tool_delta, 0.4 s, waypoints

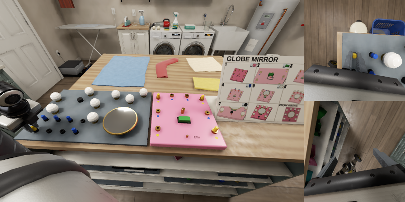R 464 335 -66, 15 98 9, 53 0 -85, 110. L -505 409 277, -33 94 8, 23 0 97, 13. Base. Head 28 43. Camera 1351, 0 68 73, 100 0 0

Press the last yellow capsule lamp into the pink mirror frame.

L504501485500500500487 B500500500
